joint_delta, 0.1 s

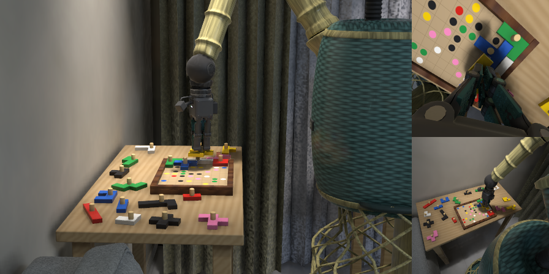R joints 151 13 20 134 -45 -29 34, 517 -130 87, 0 0 -100, 34 -94 0, 6. Torso joints 497. Camera 407 1596 502, 5 -97 -22, -100 -5 0

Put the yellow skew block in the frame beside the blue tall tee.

R495505503500487498476494
